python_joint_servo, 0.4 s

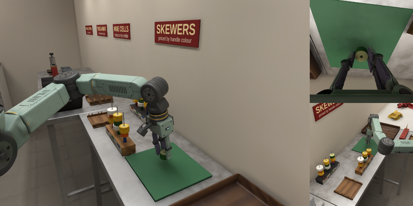R joints -48 102 83 110 86 88 116, 725 -63 67, 18 1 -98, -3 100 0, 34. Torso joints 587. Camera 359 -573 489, 50 79 -35, 84 -54 0
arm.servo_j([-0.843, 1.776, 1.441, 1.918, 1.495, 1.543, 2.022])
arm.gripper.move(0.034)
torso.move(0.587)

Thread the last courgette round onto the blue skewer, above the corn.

arm.servo_j([-0.972, 1.849, 1.292, 1.895, 1.367, 1.642, 2.139])
arm.gripper.move(0.032)
